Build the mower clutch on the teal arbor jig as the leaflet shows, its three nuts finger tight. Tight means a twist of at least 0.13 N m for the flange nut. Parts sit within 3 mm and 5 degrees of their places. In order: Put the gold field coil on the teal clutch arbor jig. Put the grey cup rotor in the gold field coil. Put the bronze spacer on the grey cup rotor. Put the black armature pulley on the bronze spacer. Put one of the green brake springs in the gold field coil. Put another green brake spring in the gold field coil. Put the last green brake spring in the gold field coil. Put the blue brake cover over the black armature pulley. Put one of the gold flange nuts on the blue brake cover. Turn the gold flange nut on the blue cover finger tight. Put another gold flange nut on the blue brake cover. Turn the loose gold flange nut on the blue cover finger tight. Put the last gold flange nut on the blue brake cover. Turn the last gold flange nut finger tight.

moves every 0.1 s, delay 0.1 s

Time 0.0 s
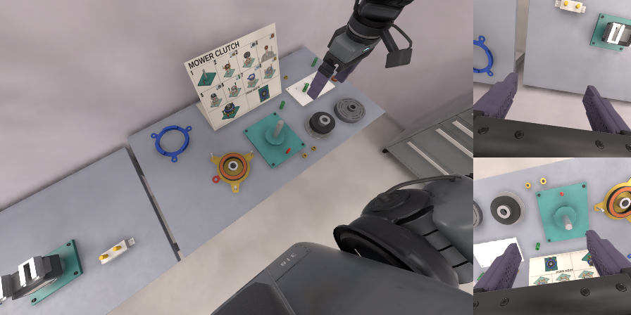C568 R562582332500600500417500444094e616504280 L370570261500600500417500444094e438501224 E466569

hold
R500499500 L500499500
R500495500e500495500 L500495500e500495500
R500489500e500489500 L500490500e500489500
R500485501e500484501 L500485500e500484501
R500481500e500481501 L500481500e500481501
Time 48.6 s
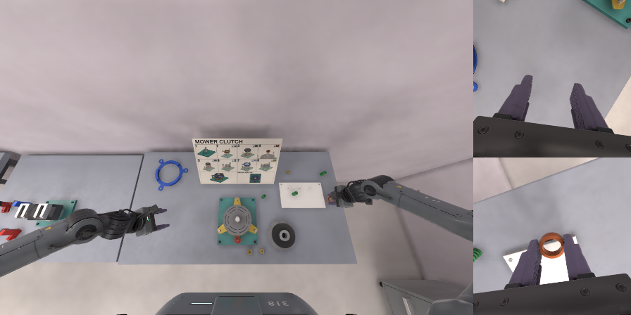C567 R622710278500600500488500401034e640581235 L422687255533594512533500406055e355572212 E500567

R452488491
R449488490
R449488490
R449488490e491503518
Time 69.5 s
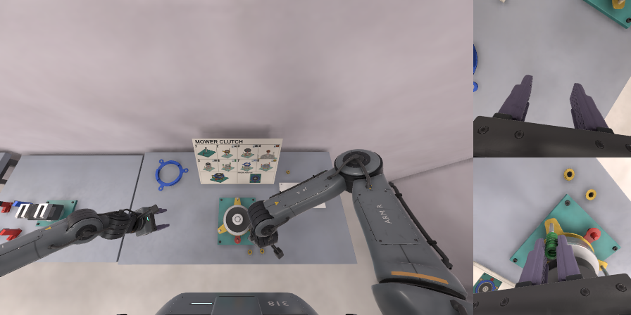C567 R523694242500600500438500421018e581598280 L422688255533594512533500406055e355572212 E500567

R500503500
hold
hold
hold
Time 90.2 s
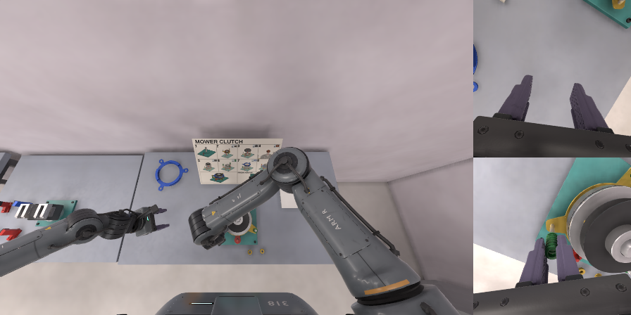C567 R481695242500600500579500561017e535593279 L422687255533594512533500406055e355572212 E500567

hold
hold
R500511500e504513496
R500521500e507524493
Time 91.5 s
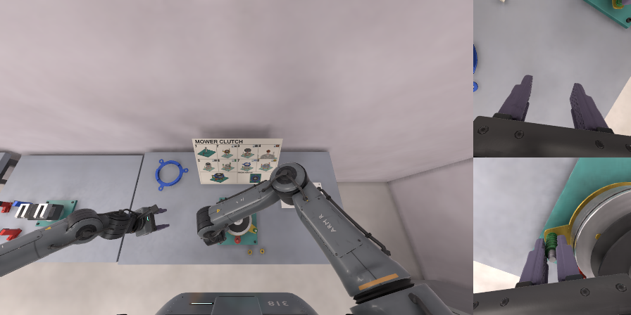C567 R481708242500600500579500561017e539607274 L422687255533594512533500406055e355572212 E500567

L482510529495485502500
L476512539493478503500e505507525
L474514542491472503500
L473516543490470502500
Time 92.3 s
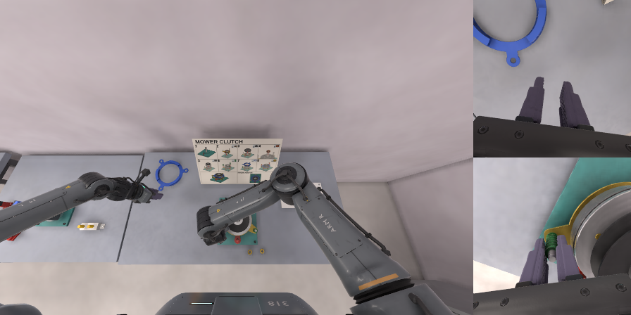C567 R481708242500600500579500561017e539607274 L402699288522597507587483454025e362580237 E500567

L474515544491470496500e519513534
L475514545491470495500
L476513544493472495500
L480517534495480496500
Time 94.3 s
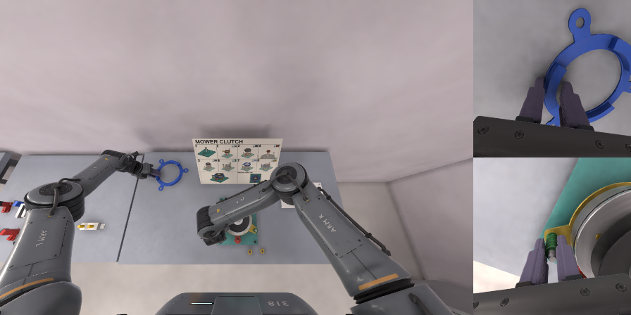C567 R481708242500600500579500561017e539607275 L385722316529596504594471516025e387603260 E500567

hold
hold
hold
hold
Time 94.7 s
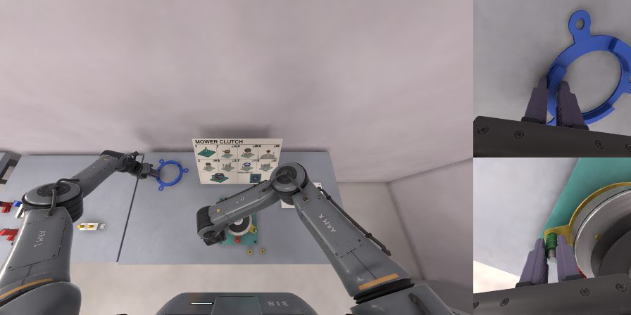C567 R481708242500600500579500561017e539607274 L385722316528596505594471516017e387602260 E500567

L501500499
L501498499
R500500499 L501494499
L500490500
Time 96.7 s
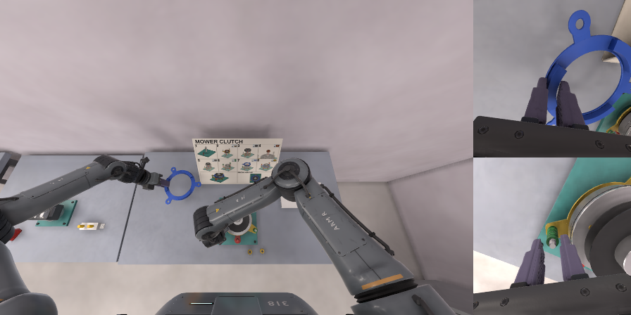C567 R482696242500600500579500561025e540601278 L415700293533594499594467497017e367585244 E500567

R526466503500492500500e513463518 L546486472500509496500
R539476505500483499500e531478516 L546485474500510496500
R547486505499479499500e542489512 L547486474499510495500
R549493505499477500500 L548485476499510496500
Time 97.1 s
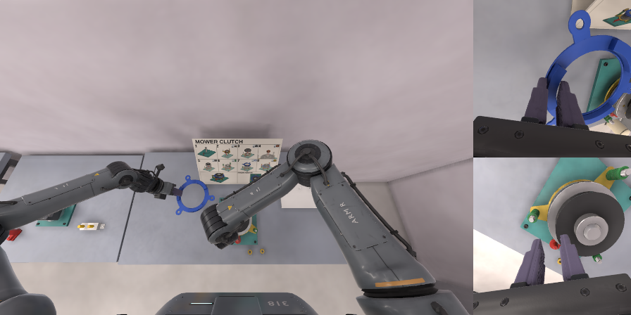C567 R494685243500600500568500573025e547591283 L433695283536593495592464485017e366583244 E500567

R549498507500477500500 L546484479499509496500
R550500507500477500500 L545486481499509496500
R549500505500476500500 L541489482498509497500
R549500506500476500500 L541492484498509497500
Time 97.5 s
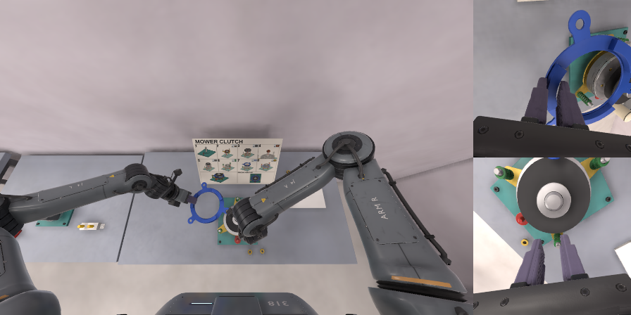C567 R519684246500600500534500594025e573585286 L455689272538591487587460471017e372586252 E500567

R549500506500477500500 L544495486499509496500e523508525
R549500506500477500500e559491483 L547497485499510496500
R549500506500477500500e569501471 L546498486498510496500
R549501506500477500500e574506459 L541500489498508497500
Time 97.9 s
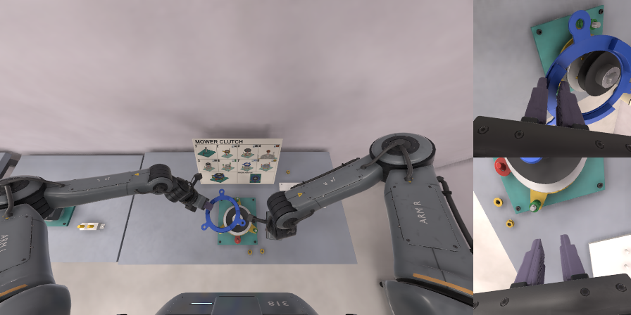C567 R538684248499600500503500600025e592581282 L472688267539590481581456460017e380589260 E500567

R549501505500476500500e568499454 L532502493499505497500
R549500506500476500500e562496447 L523504495499503498500
R549500506500476500500e555491444 L512507497
R550501505500476500500e547490441 L506509499
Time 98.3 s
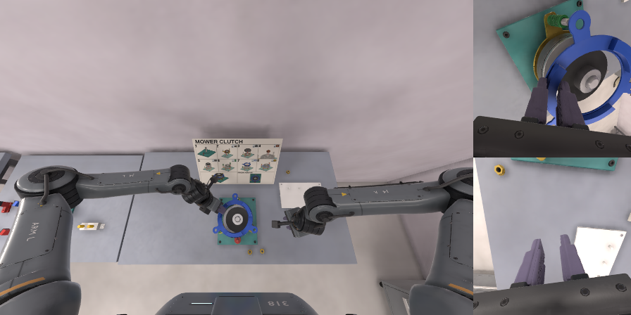C567 R562684251500600499464500593025e628580256 L485690263540589477577454455017e392595269 E500567

R548501506501477500500e538490441 L501506500
R546502505500478500500e528490447
R536507505500485499500e517492466
R524512504500493500500e507493485
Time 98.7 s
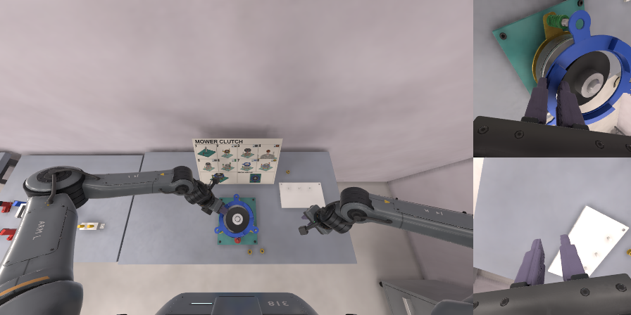C567 R581686253500600499438500579025e641576234 L486692263540589477577454455017e393596269 E500567

R512509502e501494497
R504503501
hold
hold
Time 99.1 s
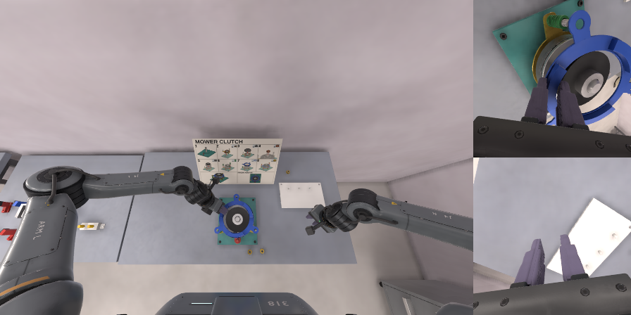C567 R585688254500600499437500577025e642574233 L486692263540589477577454455017e393596269 E500567

hold
hold
L501504500
L501509500
L502510500
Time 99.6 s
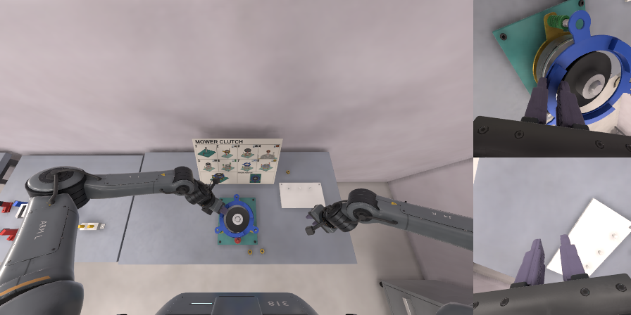C567 R584688253500600499437500577025e642574233 L486695263540589477577454455017e394597269 E500567

L502508500
L502506499
L502505498
L502504499
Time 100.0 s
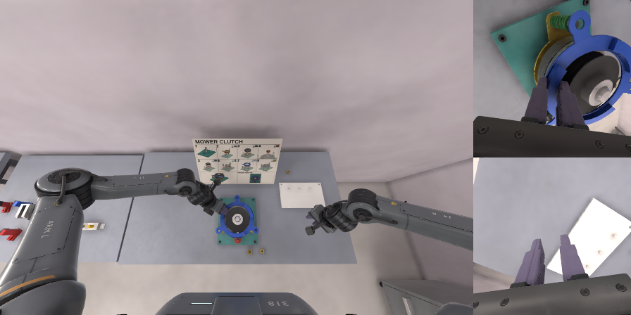C567 R584688253500600499437500577025e642574233 L487698263540589477577454455017e395600268 E500567

L502503500500500500500
L501503500
L500503500500501500500
hold
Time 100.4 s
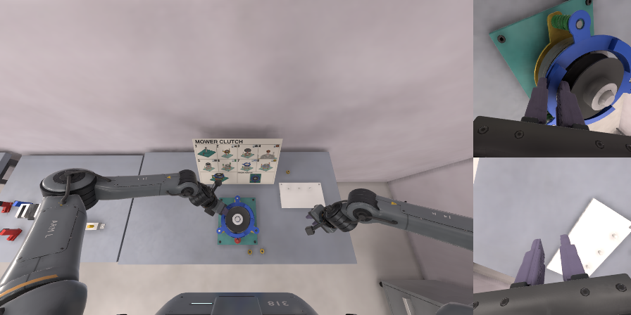C567 R584688253500600499437500577025e642574233 L487700263538590478577456455017e397601269 E500567

L501499500
hold
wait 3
L501498500500500501500
L501498500502500502500
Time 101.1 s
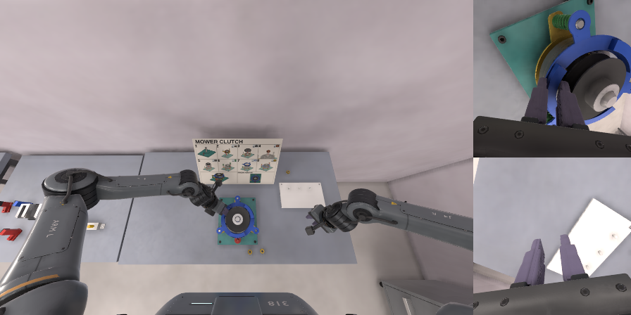C567 R584688253500600499437500577025e642574233 L487701263538590478578456455017e397601269 E500567

L501498500502500503500
L500499500502500504510
L500499501502501503503
L500498501
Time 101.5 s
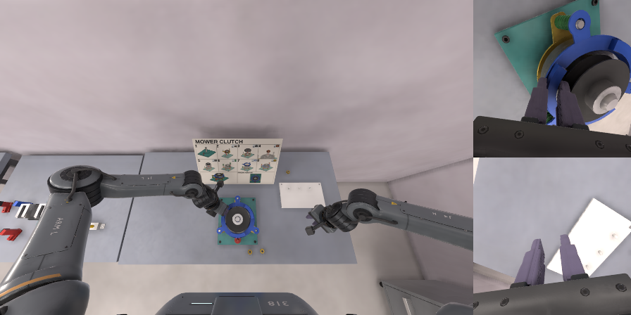C567 R584688253500600499437500577025e642574233 L487700263531593482581464453017e400600271 E500567

L498494501499500499500
L495489503
L495482503
L492482504
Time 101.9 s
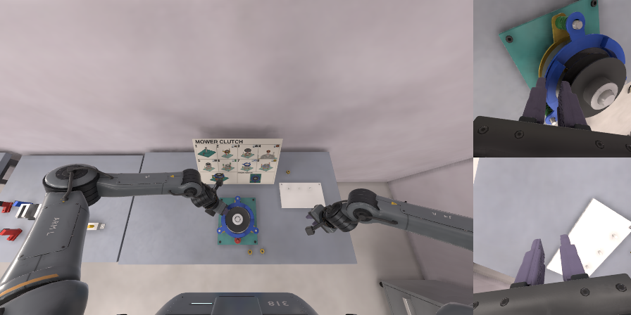C567 R584688254500600499437500577025e642574233 L486696264532593482580464453020e397597271 E500567

L494488503
hold
hold
hold
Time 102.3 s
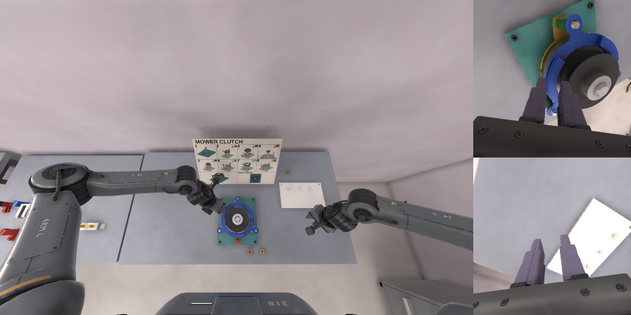C567 R584688253500600499437500577025e642574233 L484693265532593481580463453020e395595271 E500567

R488504492501505500507e497508505 L492496499
R476510484501511500500e491516515 L482493497501500502500
R466514478500517500500e485522525 L467493495503500505500
R463514476500522500500 L457494493504500506500
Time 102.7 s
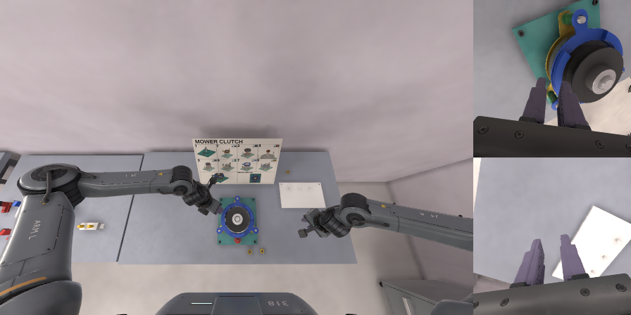C567 R578691249500600500446500584032e640577236 L479691264530594483581466453020e393594269 E500567

R460515474500523500500e476534528 L450495492504500507500
R460516473500524500500e473540523 L447495491504500508500
R461516473500524500500 L448494491505500508500
R461515473500524500500 L448494491505500508500
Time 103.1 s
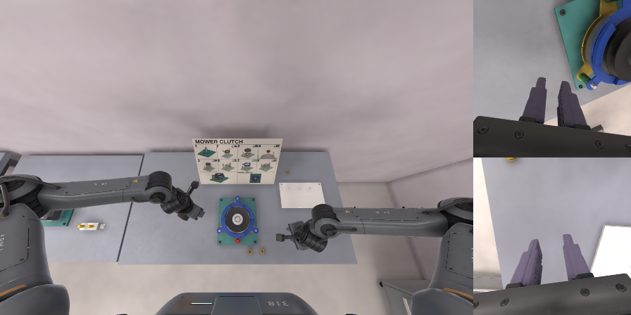C567 R558699236500600500483500599032e626596251 L454688260518598490585480451020e376586257 E500567

R461515474500524500500 L447495490504500509500
R461515474501524500500 L448494491504500509500e475484468
R462515474501524500500 L450494492504500508500e478484466
R464516475500523500500 L453496492504500507500
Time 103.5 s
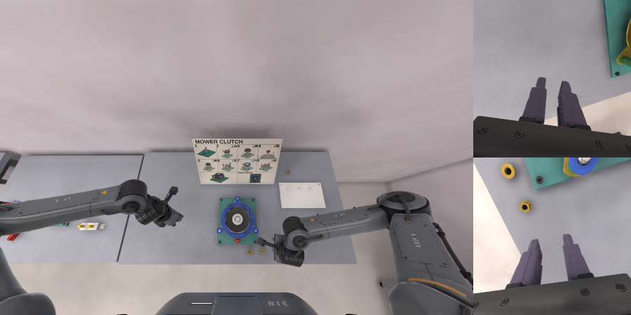C567 R541705224500600501520499598032e608615256 L431685256505600497586494450020e364579242 E500567

R472517481500516500500 L463504493503500505500
R482517488500508500500 L476511495502500503500
R493511495500503500500 L490509499
L497503501500500501500
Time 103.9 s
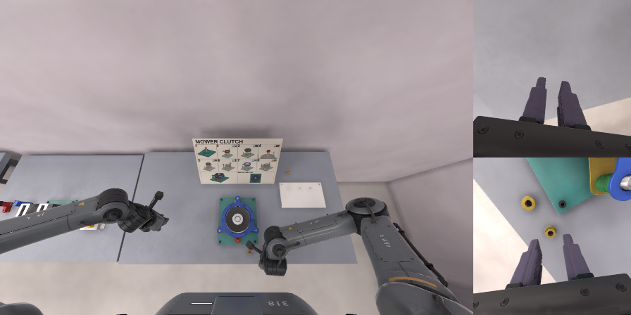C567 R532712218500600500535500594032e598625253 L419688254500600500586500450020e360577232 E500567

hold
hold
R501515499500492500500
R501528498499485500500
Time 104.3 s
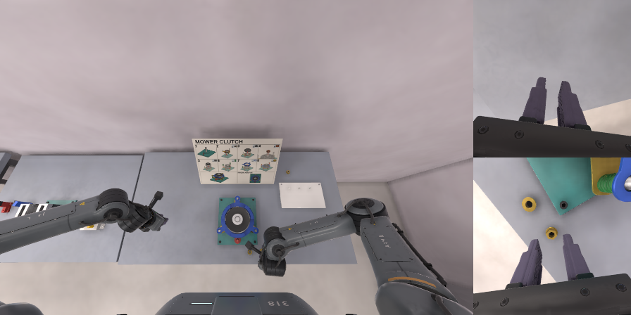C567 R532715218500600500530500595032e598625253 L419688254500600500586500450020e360578233 E500567

R501526500499489500500
R500518501
R500509500500499501500
hold
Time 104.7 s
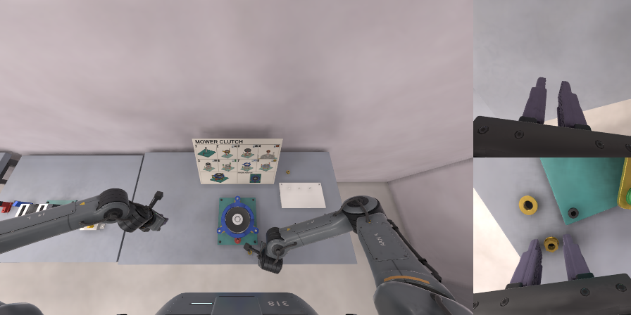C567 R532723218500600500521500598032e597625255 L419688254500600500586500450020e360578233 E500567

hold
hold
R500500500500500500468
hold
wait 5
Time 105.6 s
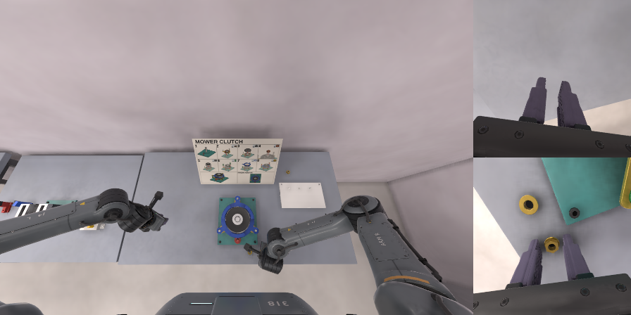C567 R533723218500600500521500598032e597624255 L419688254500600500586500450020e360578233 E500567

hold
hold
hold
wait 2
R499487504500494500500
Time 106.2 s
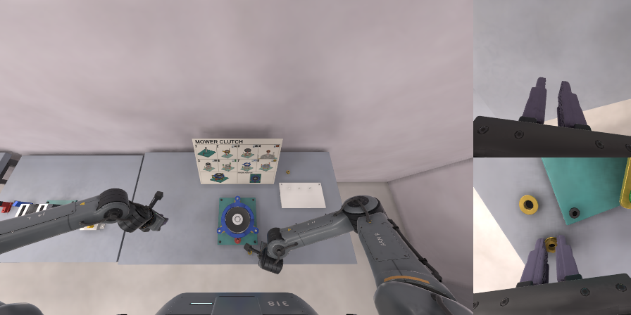C567 R533723218500600500521500598016e597624255 L419688254500600500586500450020e360578233 E500567

R497473509500487500500
R494467515500476499500
R493466518500465499500
R492465520500460500500
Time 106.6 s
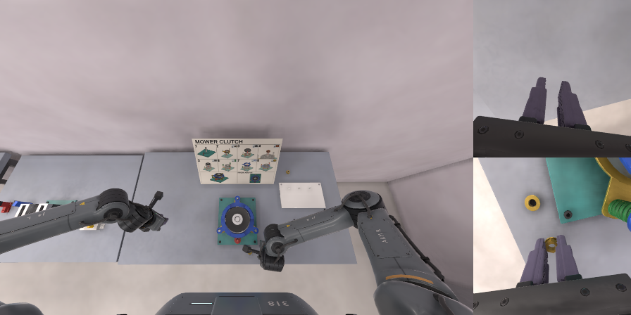C567 R531712223500600500493500600016e593619263 L419688254500600500586500450020e360578233 E500567

R493465520500460499500
R493470519500460499500
R492476519500460500500e478467528
R492485520500460500500e479464527
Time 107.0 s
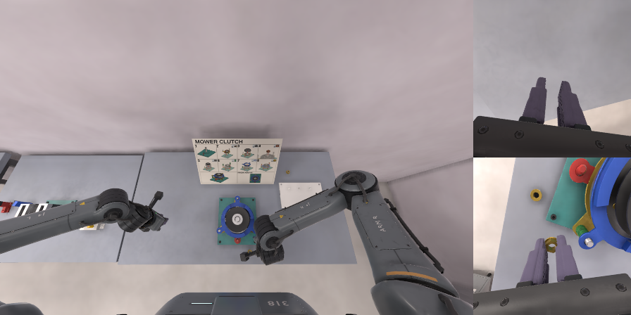C567 R528699230500600500442500582016e587611272 L419688254500600500586500450020e360578233 E500567

R492494520500461499500
R493499518499464500500
R494500516499469500500
R496504511500482500500
